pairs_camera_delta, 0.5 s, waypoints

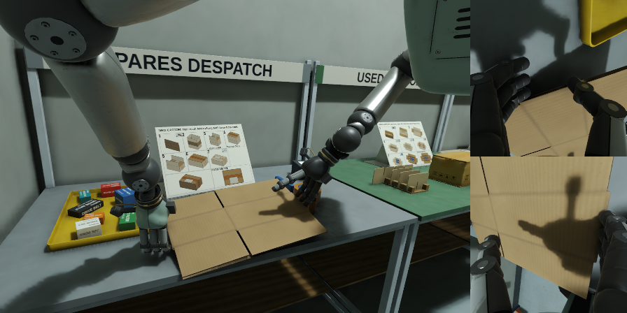R 179 117 816, -62 72 32, 70 32 64, 126, tips 0 -76 145, 23 72 148, 0 73 147, -23 76 146. L -199 212 687, -1 76 65, -4 -65 75, 48, tips 0 34 145, 23 -32 147, 0 -32 147, -23 -32 147. Base. Camera 1247, 3 -97 -25

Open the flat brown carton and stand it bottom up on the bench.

R: position x=-2 y=+9 z=-3 rotation rx=-6.9 ry=+0.2 rz=-2.0 thumb thumb_x=+0 thumb_y=+0 thumb_z=+0 index index_x=+0 index_y=+2 index_z=-1 middle middle_x=+0 middle_y=+0 middle_z=+0 ring ring_x=+0 ring_y=-2 ring_z=+1 | L: position x=+8 y=-1 z=-7 rotation rx=-7.0 ry=+0.1 rz=-1.5 grip=+1 thumb thumb_x=+0 thumb_y=+0 thumb_z=-1 index index_x=+0 index_y=+1 index_z=+0 middle middle_x=+0 middle_y=+0 middle_z=+1 ring ring_x=+0 ring_y=+0 ring_z=+1 | base forward=+0 left=+0 turn_left=+0.0
